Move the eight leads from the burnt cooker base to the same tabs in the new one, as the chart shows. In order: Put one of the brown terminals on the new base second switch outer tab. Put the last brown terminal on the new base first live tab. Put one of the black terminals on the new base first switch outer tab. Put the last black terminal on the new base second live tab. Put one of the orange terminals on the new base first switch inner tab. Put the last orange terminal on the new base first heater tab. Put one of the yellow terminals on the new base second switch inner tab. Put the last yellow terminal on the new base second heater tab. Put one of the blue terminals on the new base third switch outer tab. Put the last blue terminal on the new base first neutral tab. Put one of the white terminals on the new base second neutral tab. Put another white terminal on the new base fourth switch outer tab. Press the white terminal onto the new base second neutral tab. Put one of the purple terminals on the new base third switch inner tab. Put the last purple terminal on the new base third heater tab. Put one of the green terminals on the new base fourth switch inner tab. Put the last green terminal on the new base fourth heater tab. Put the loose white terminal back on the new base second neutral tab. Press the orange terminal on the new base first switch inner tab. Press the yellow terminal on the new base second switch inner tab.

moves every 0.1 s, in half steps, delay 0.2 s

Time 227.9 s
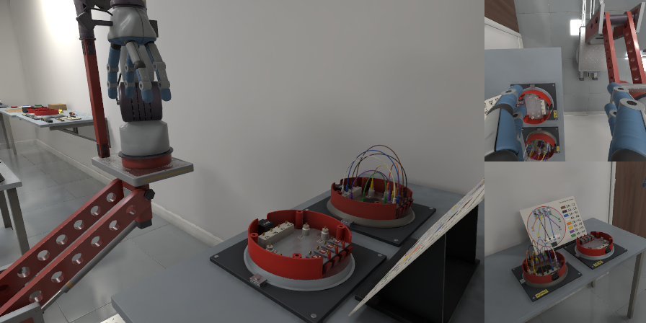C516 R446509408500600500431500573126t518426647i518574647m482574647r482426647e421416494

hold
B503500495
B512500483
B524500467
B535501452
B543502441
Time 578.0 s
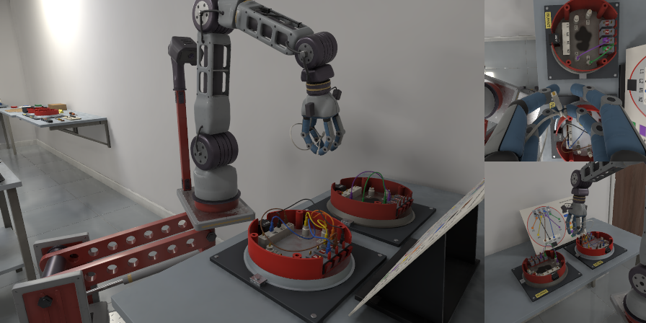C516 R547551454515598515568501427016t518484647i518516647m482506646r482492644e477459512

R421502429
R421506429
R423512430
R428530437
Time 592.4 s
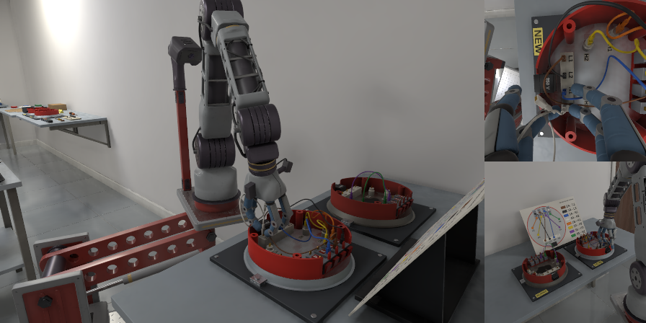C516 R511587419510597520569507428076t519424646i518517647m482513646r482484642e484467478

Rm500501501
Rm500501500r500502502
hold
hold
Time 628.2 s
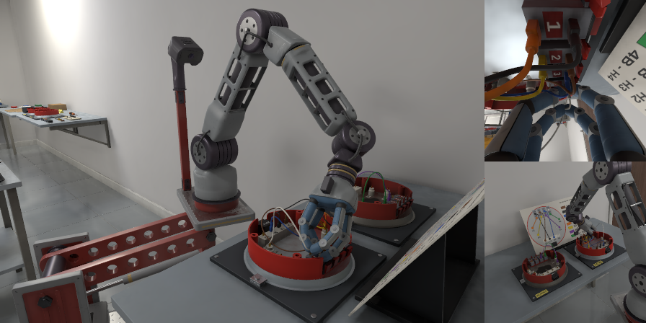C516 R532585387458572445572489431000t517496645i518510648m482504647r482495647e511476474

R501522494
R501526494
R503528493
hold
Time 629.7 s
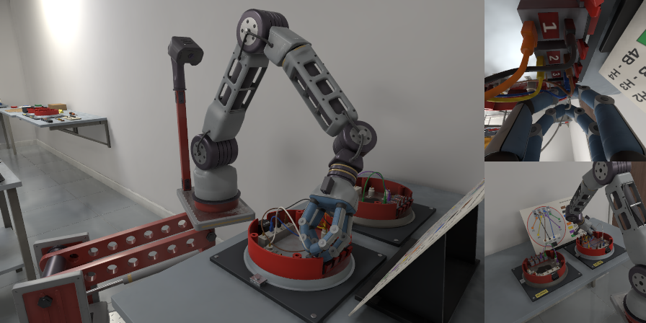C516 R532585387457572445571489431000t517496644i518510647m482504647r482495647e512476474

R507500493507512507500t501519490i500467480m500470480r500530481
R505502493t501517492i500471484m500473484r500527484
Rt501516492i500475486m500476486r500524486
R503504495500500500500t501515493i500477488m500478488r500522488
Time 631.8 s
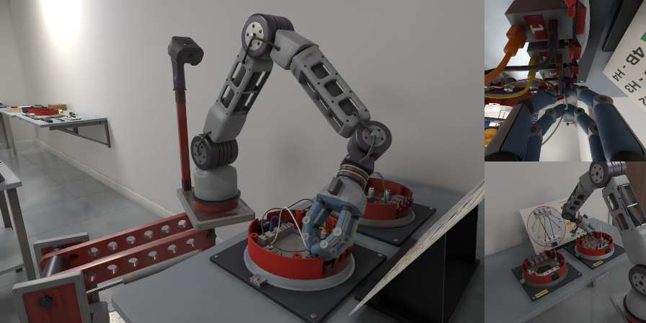C516 R533585387450573454565497424000t517493646i518507647m482504647r482495647e515479471

hold
R500502500
Ri500447446
Rm500459466r500541467
Rm500498497r500501498
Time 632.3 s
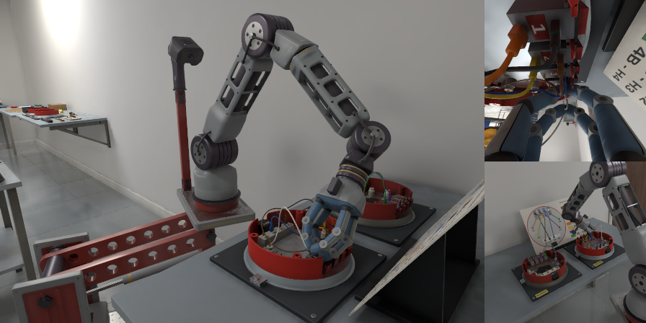C516 R533585387450573453566497425000t517494645i518508647m482504647r482495647e515479471

Rm500504500r500497500
hold
hold
hold
hold
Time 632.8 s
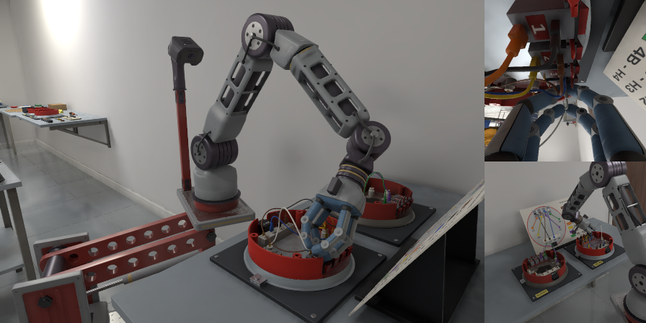C516 R533585387450573453566497425000t517494645i518508647m482508647r482492647e515479471

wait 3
R500510500
R500516498
R500520498
R500526498
hold
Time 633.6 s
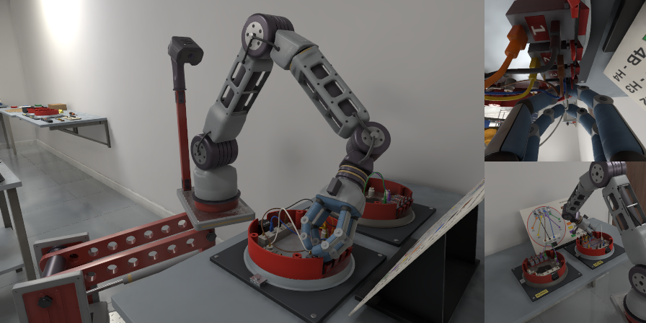C516 R533585387450573453566496425000t517493645i518508646m482508647r482491647e515479471

R498526498
hold
hold
R500514500
R500504502
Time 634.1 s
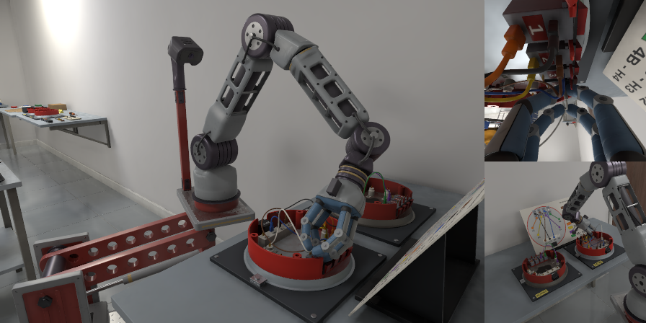C516 R533585387450573453566496425000t517493645i518507646m482508647r482491647e515479470

R500502502
R500502500
hold
hold
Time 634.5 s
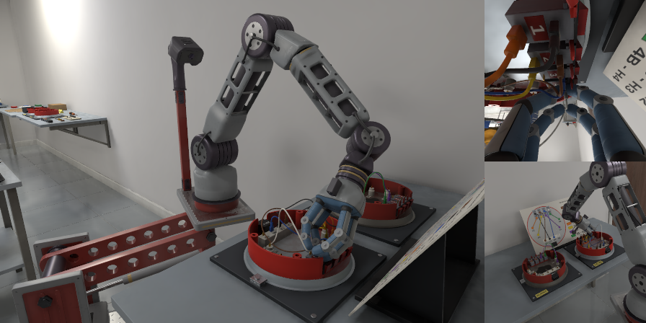C516 R533585387450573453565497425000t517493645i518507646m482508647r482491647e515479471

Rt500509495i500475485
Rt500491500i500512500
Rt500489500i500511499
Rt500489499i500511498
Rt500496500i500506500
Rt500504500i500498501
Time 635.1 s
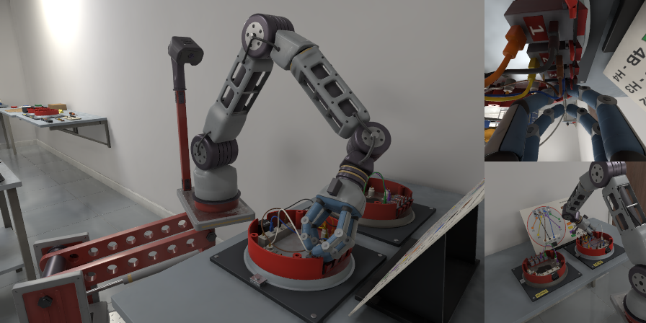C516 R533585387450573453565497425013t517485645i518514645m482508647r482491647e515479471

Rt501508501i500495502
hold
Ri500493500
Rt500502500i500489499
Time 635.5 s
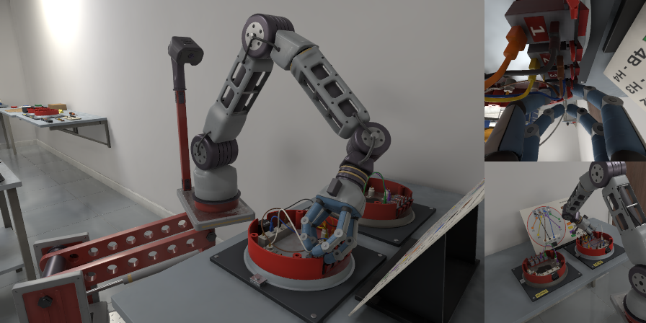C516 R533585387450573453566497425012t518488645i518516647m482508647r482491647e515479471

Ri500485498
Ri500482495
Ri500480492
R498500502502502502500i500482492
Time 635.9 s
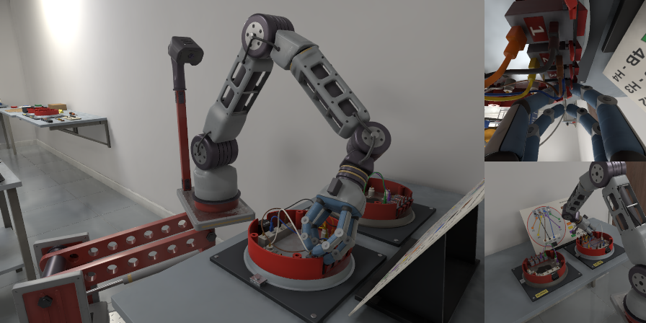C516 R533585387450573453566496425009t518489646i518514649m482508647r482491647e515479471

R498496502505506503500i500485493
Ri500487493
Rt500503499i500489494
R498498502t500504499i500490494
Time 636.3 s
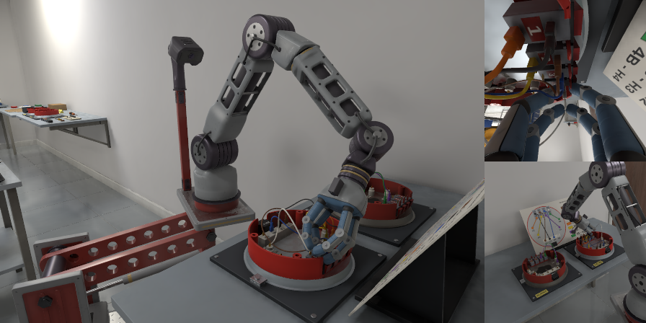C516 R533585387448573455564498423009t518489646i518514649m482508647r482491647e515480470

R500500500500500500500t500505500i500492495
Ri500491494
Ri500491494
hold
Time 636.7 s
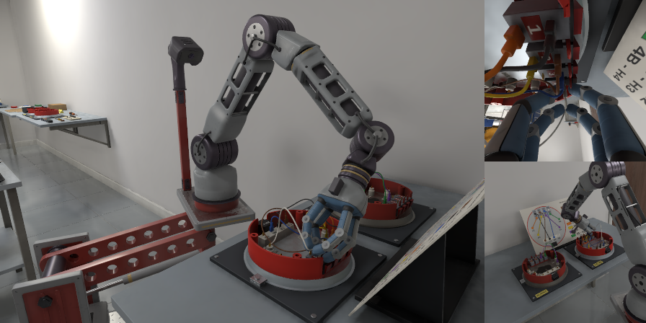C516 R533584387448573455564498423006t518490647i518512646m482508647r482491647e515480470

Ri500497499
Ri500499502
R502498500i500501504
R502498498i500502504
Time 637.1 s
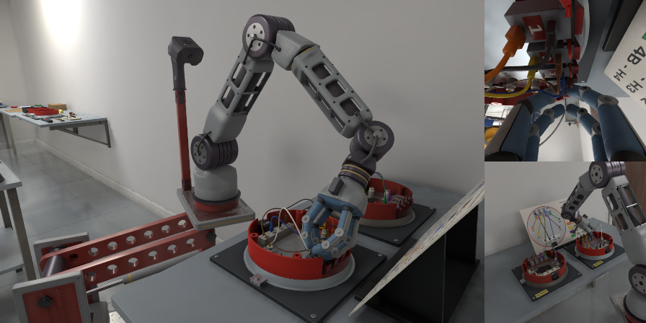C516 R533584387448573455564498423003t518490647i518509645m482508647r482491647e515480470

Ri500504504
Ri500503502
R500500498i500505500
Ri500506498
Ri500509498
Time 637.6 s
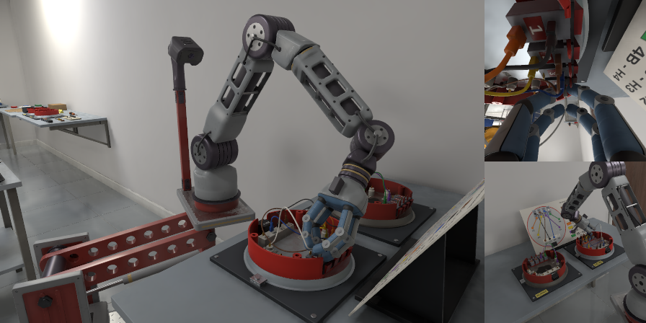C516 R533584387448573455564498423004t518490647i518510648m482508647r482491647e515480470

Ri500507497
R500500500500500500500i500501499
Ri500496500
Ri500494501
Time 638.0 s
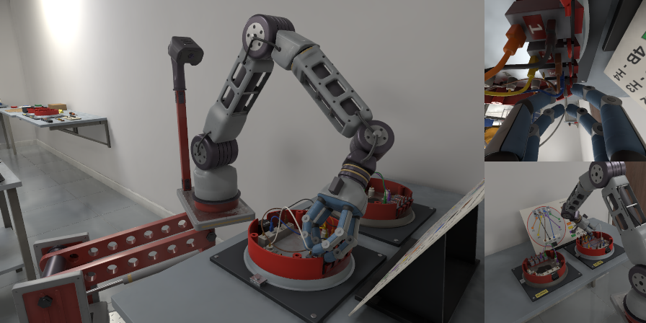C516 R533584387448573455564498423011t518491647i518518645m482508647r482491647e515480470

Ri500495501
hold
Rt501502500i500495501
Rt502502499i500496500
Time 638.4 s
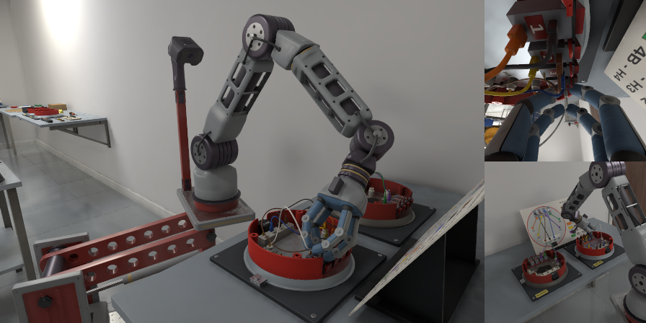C516 R533584387448573456564499423005t518491647i518512646m482508647r482491647e515480470

Rt502503499
Rt502504498i500496499
Rt501505497i500494499
Rt500507496i500492498
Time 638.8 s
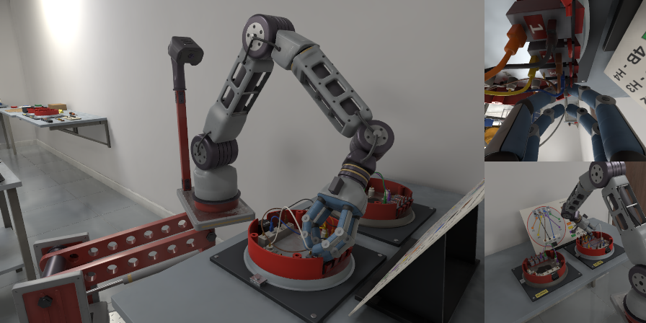C516 R533584387448573455564499423003t520491647i518510647m482508647r482491647e515480470

Rt498508496i500491498
Rt497509496i500491496
Rt497510496i500490495
hold
hold
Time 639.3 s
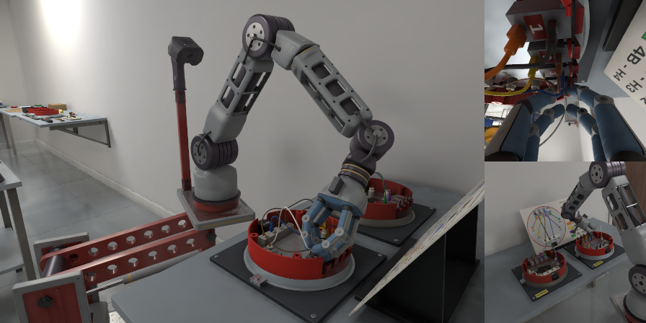C516 R533584387448573455564498423001t517491646i518509647m482508647r482491647e515480470

Rt502500500i500499500m500497500r500503500
Rm500494500r500505500
Rr500506500
Ri500498499m500493499r500507499
Rt500509496i500487494m500486493r500514493
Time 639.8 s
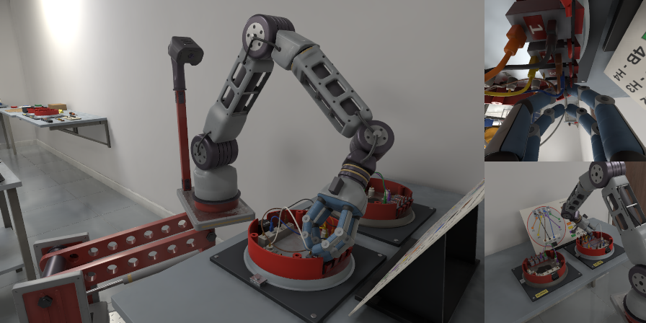C516 R533584387448573455564498423004t518490647i518510647m482507648r482492648e515480470

Rt500525486i500464477m500464475r500536475
Rt500538472i500450456m500450452r500550452
Rt500541467i500448447m500448444r500552445
hold
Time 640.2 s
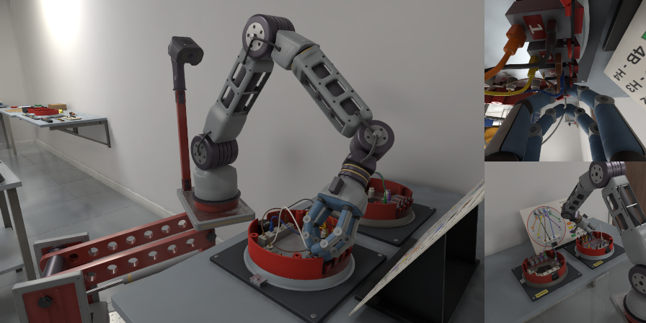C516 R533584387448573455564498423000t518491646i518507646m482504647r482495647e515480470

Ri500449448m500449445r500551446
hold
hold
Rm500476485r500523486
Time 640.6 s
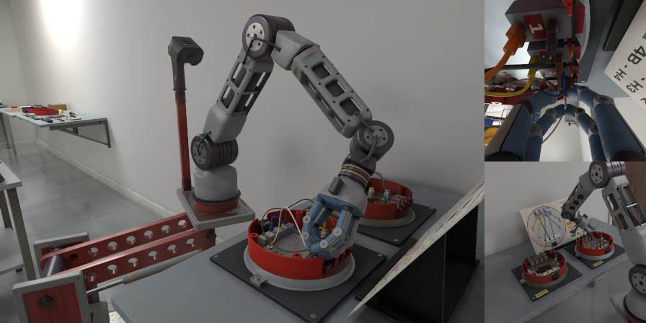C516 R533584387448573455564499423000t518492646i518507646m482504646r482495646e515480470

Rm500504500r500497500
hold
hold
hold
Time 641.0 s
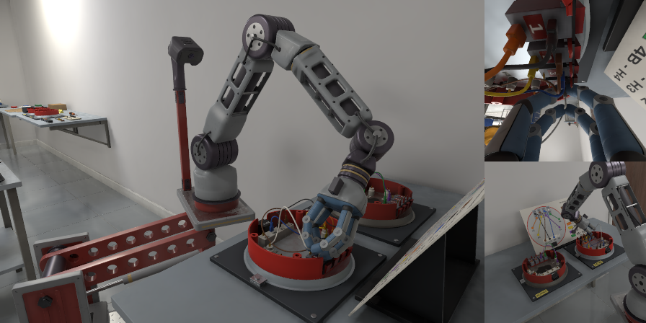C516 R533584387448573455564499423000t518492646i518507646m482507647r482493646e515480470

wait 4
R500506500
R498512500
R498516500
R498520500
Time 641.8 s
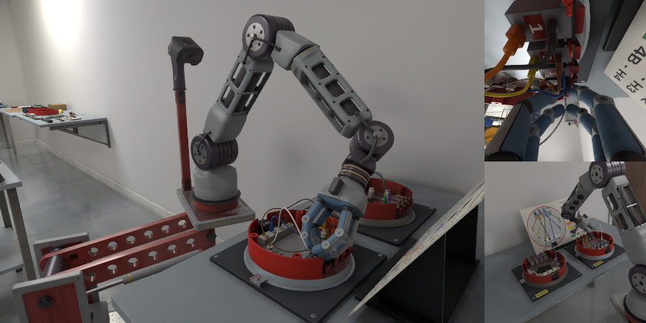C516 R533585387448573455564498423000t518493645i518507646m482508647r482492646e515480470

R498520500
hold
hold
R500508500
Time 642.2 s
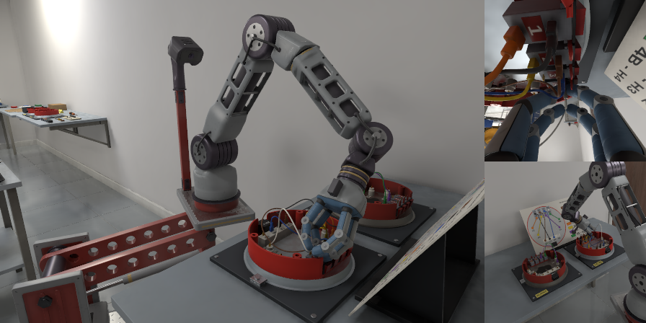C516 R533585387449573455564498423000t517493645i518507646m482508647r482492646e515480470

R500498502
hold
R500498500
hold
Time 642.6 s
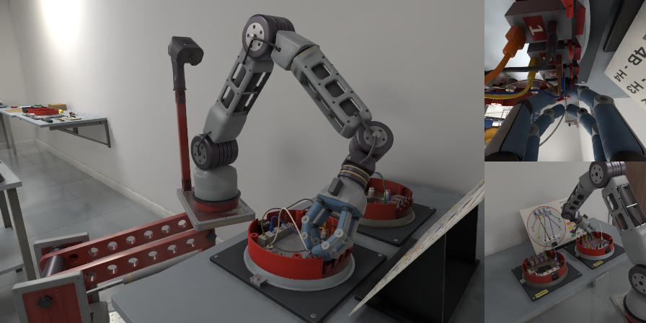C516 R533585387448573455564498423000t518493645i518507646m482508647r482492646e515480470

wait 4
R500498502
hold
hold
Rt500507495i500477485
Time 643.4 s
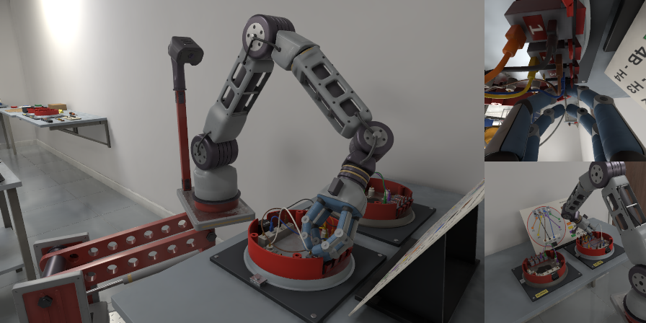C516 R533585387448573455564498423000t518493645i518507646m482508647r482492646e515480470

Rt500491500i500512500
Rt500489499i500511498
Rt500490499i500512499
Rt500498501i500506501
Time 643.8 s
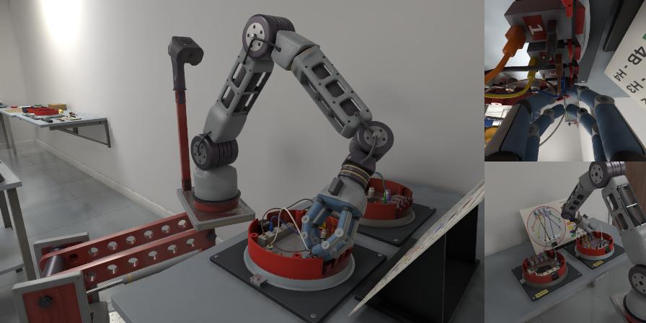C516 R533585387448573455564498423005t518489645i518510645m482508647r482492647e515480470

Rt500504502i500499502
Rt500509502i500495502
Rt500507501
Rt500502500
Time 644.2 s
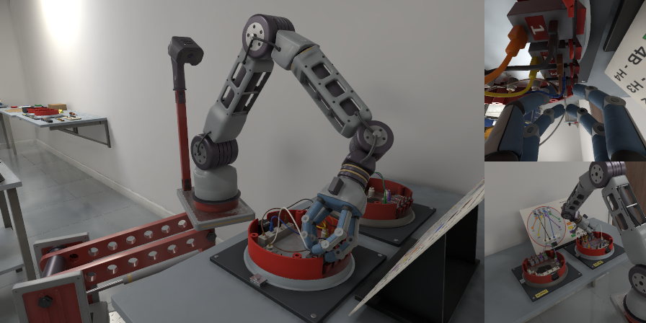C516 R533584387448573455564498423017t518485646i518517646m482508647r482492647e515480470

Rt500498500
hold
hold
R500494500
R502490502
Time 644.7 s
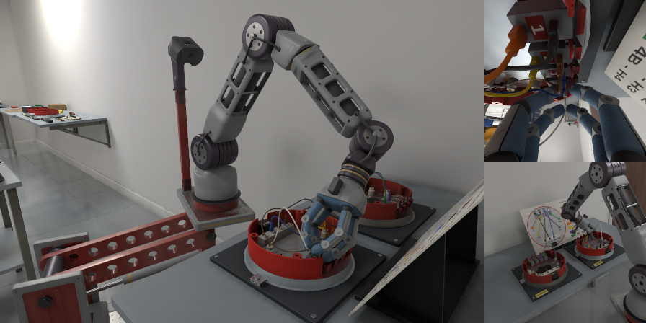C516 R533584387448573455564498423010t518487646i518513646m482508647r482492647e515480470

R505486503
R507486507
R510486508
R510486508
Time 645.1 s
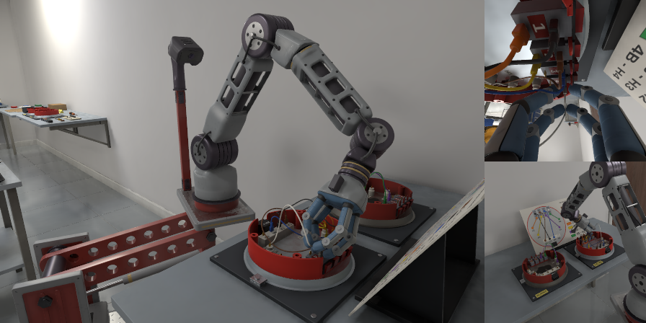C516 R533582388448573455564498423010t518487647i518513646m482508647r482492647e515479471

R512484500
R517482495
R520480501
R520476511
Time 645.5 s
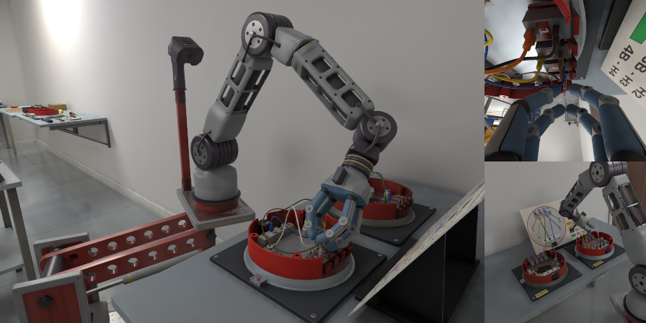C516 R536579389448573455564498423010t518487647i518513646m482508647r482492646e515478473

R523466518
R529458525
R536450530
R540444534
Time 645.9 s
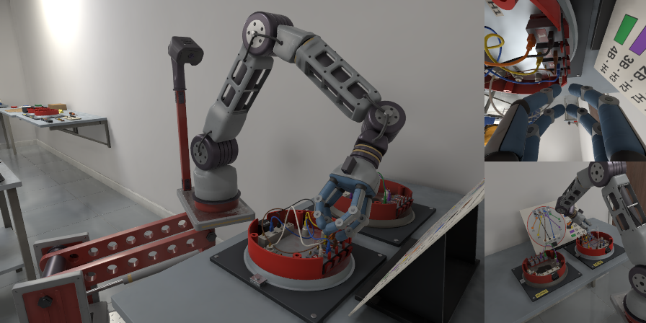C516 R541572391448573455564498423010t518487647i518513646m482508647r482492646e515477476

R543442535
R543442535
R538448532
R528458523
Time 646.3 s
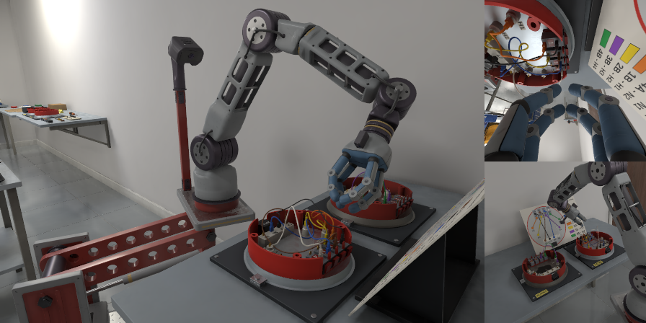C516 R550560399448573455564498423010t518487647i518513646m482508647r482492646e516474482

R517478513
hold
R500500500
hold
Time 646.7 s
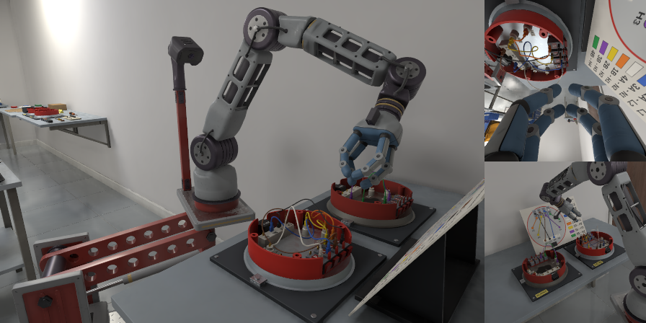C516 R555553404448573455564498423010t518487647i518513646m482508647r482492646e516474485

hold
hold
hold
R500502498
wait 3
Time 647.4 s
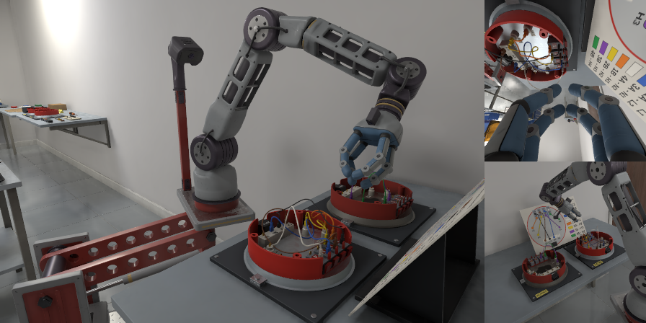C516 R555553403448573456564498423010t518487647i518513646m482508647r482492646e516474484

R494498501505494495500
R486496502510490490500
R478494504514484485500
R474498502517480481500
R470496503519480480500
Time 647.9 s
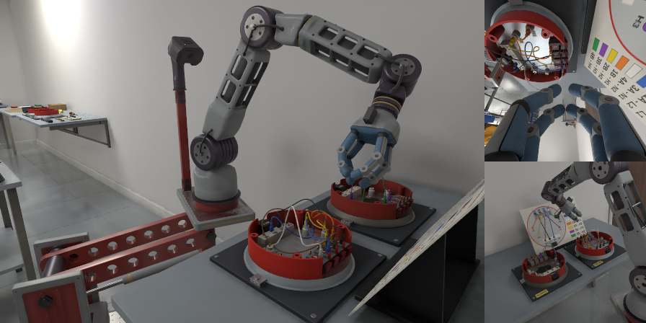C516 R553553404454578457568499427010t518487647i518513646m482508647r482492646e510471487

R470496503521480482500
R470496503523478482500
R470496501523478482500
R470496501524480484500
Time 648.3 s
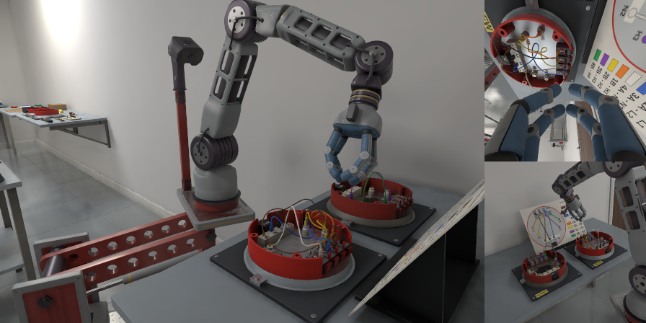C516 R547552404472589463578499438010t518487647i518513646m482508647r482492646e499466490

R472496501524480486500
R472496501524478486500
R472498501524478488500
R471496499526480487500
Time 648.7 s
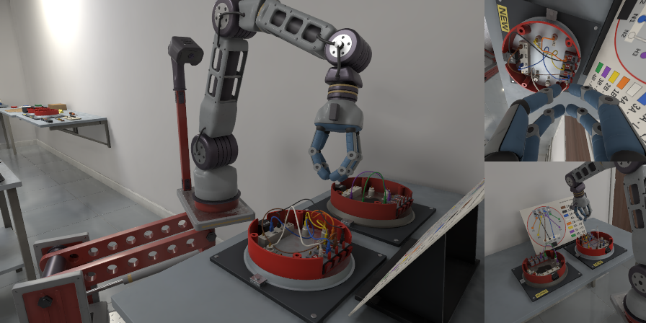C516 R541552405488597477587499451010t518487647i518513646m482508647r482492646e492464491

R473498499527480489500
R474498501527478489500
R474498501527478491500
R473498499527478493500
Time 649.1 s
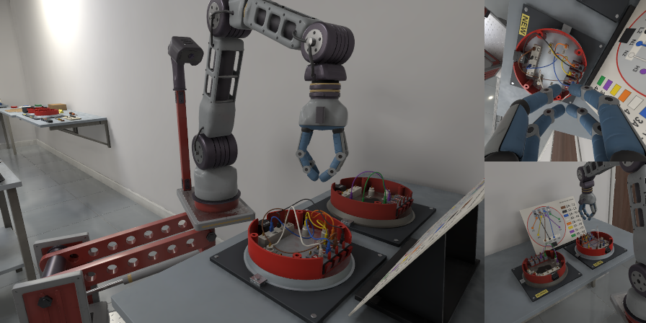C516 R536551405499600495594499466010t518487647i518513646m482508647r482492646e489465487

R474498501527478493500
R474500501528480495500
R474500501528480497500
R475500498528478497500
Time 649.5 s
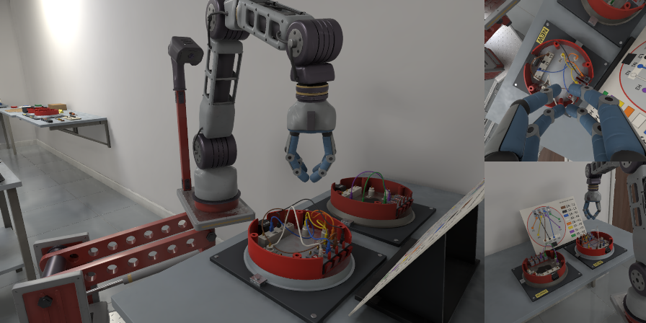C516 R530551406504599516598499481010t518487647i518513646m482508647r482492646e489467479

R476500500526480498500
R480500499522484500500
R486500500518488501500
R494500499510492500500
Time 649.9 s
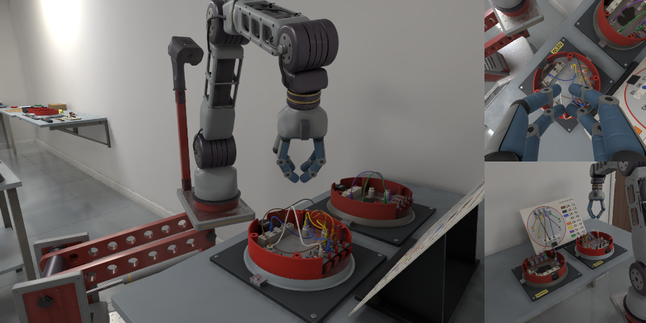C516 R524550407502593536600499496010t518487647i518513646m482508647r482492646e490472470

R498500500
hold
hold
Rt500497500i500503500m500506500r500493500
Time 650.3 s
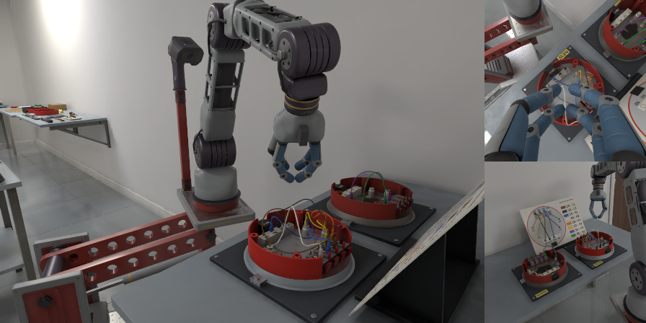C516 R523550407500591541600500501010t518487647i518513646m482508647r482492646e491473468

hold
Rt500497500
hold
hold
hold
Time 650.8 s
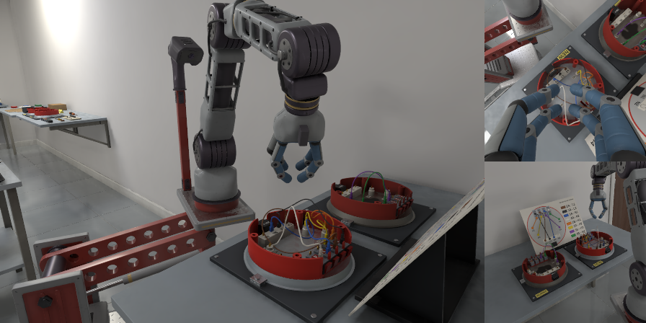C516 R523550407500591541600500501016t518484647i518516646m482514647r482485646e491473468

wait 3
R500520500
R500540500
R500556500
R500560500
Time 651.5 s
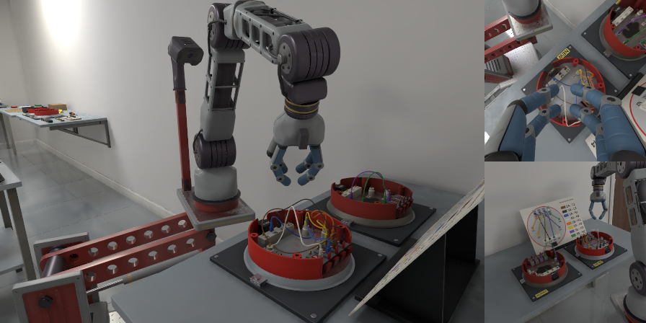C516 R523555407500591542600500501016t518484647i518516646m482514647r482485646e491473467

R500556500
R500548500
R500536500
R500524500
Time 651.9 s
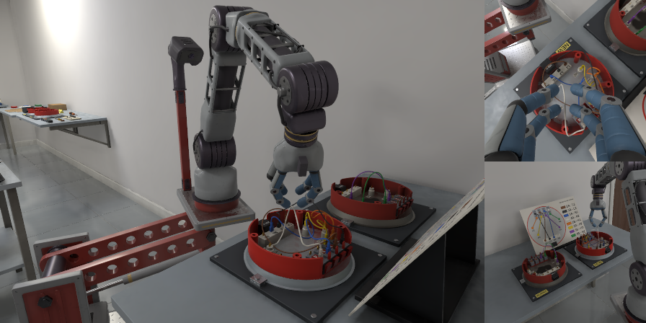C516 R523567407500591542600500501016t518484647i518516646m482514647r482485646e492475464

R498514500
hold
R500500500
hold
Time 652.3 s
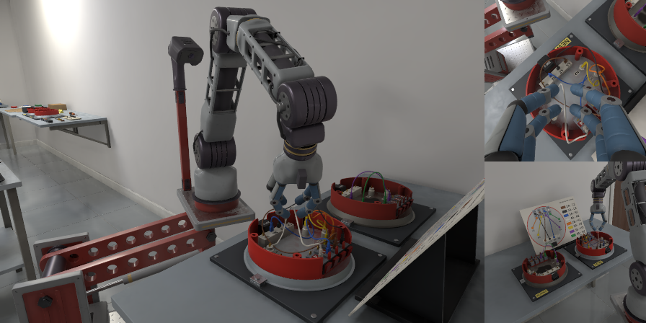C516 R523570407500591541600500501016t518484647i518516646m482514647r482485646e492476463

Rm500490498r500509499
Rm500488496r500512496
Rr500511497
Rm500495498
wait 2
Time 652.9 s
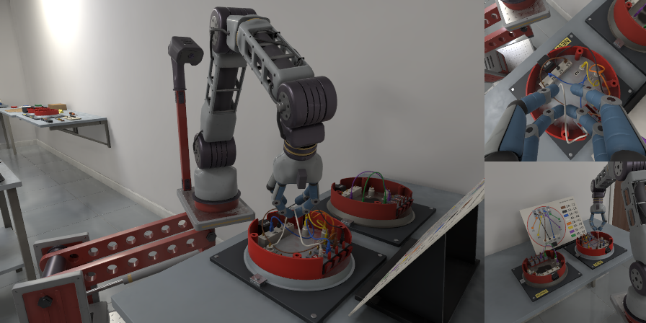C516 R523570407500591541600500501016t518484647i518516646m482506645r482493645e492476463

hold
Rr500504498
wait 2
R495494509498496500500
R489488520496494499500
R487482531494490499500
R484480535492488499500
R483478540492486499500
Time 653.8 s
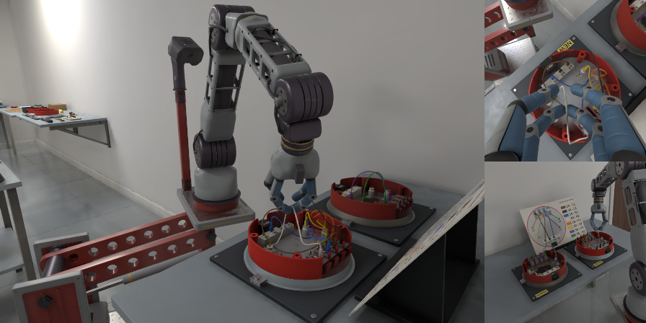C516 R521568410498592539600499506016t518484647i518516646m482506645r482493645e491473468

R483478542492486499500
R485478543492486499500
R485478543492486499500
R486480545492486499500
